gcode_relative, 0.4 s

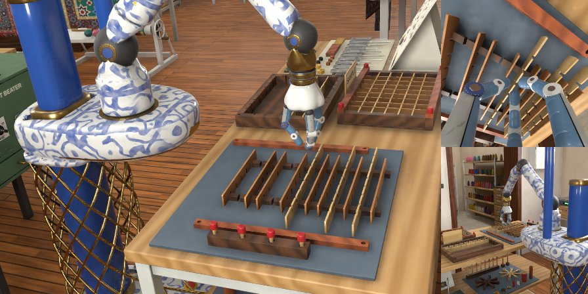R 542 -2 91, 0 0 -100, 100 1 0, 16, tips 0 -16 146, 14 8 147, -14 8 147. Base. Camera 871 -1140 671, -39 81 -44, 92 38 -12

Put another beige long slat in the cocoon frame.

G91 G1 X16.2 Y-60.0 Z-19.1 A0.0 B-0.2 C0.0 S16.5
